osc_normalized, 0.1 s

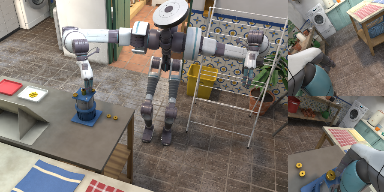R 670 -392 210, 0 0 -100, 91 41 0, 10, tips 21 38 153, 23 82 156, 9 55 93. L 416 526 259, 0 0 -100, -100 0 0, 119, tips 21 14 152, 30 -130 154, 6 -130 154. Base. Camera 1956 128 1253, -77 -11 -63, -17 98 4

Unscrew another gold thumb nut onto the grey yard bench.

[-0.033, 0.053, 0.001, 0.000, 0.000, 0.000, 0.85, 0.000, 0.000, 0.000, 0.000, 0.000, 0.000, 0.000, 0.000, 0.000, 0.000, 0.000, 0.000, 0.000, 0.000, 0.000, -1.00, 0.000, 0.000, 0.000, 0.000, 0.000, 0.000, 0.000, 0.000, 0.000, 0.000, 0.000, 0.000]
